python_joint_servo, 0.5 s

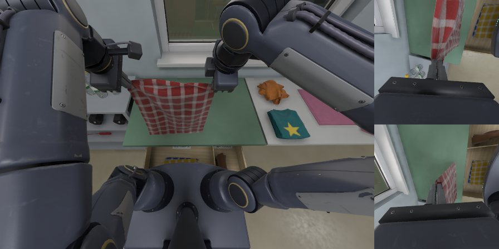R joints -21 -2 28 97 -31 83 -42, 347 -90 1200, 41 0 -91, -91 0 -41, 2. L joints -117 41 -131 100 19 78 73, 347 190 1202, 42 0 -91, -91 0 -42, 2. Torso joints 484. Base. Head 0 60. Camera 37 -1 1481, 50 0 -87, 0 -100 0
right.servo_j([-0.364, -0.030, 0.494, 1.692, -0.533, 1.452, -0.732])
right.gripper.move(0.002)
left.servo_j([-2.039, 0.715, -2.279, 1.751, 0.327, 1.356, 1.272])
left.gripper.move(0.002)
torso.move(0.484)
base.move(0.000, 0.000, 0.000)
head.move(0.000, 1.050)

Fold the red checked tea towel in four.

right.servo_j([-0.374, -0.054, 0.505, 1.702, -0.526, 1.466, -0.721])
left.servo_j([-2.044, 0.751, -2.319, 1.756, 0.349, 1.389, 1.242])
